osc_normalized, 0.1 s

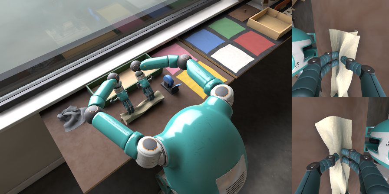R 455 -62 55, -61 0 -79, -79 -1 61, 1, tips 0 -9 144, 12 9 146, -12 9 146. L 453 104 57, -61 -1 -79, 79 0 -61, 2, tips 0 9 143, 12 -10 146, -12 -11 146. Base. Camera -169 425 1119, 49 -35 -80, -61 -80 -2

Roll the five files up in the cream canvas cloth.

[0.022, 0.001, -0.012, -0.003, 0.028, 0.001, 1.00, 0.000, 0.000, 0.000, 0.000, 0.000, 0.000, 0.000, 0.000, 0.000, 0.026, 0.003, -0.014, -0.001, 0.023, 0.000, 1.00, 0.000, 0.000, 0.000, 0.000, 0.000, 0.000, 0.000, 0.000, 0.000, 0.000, 0.000, 0.000]
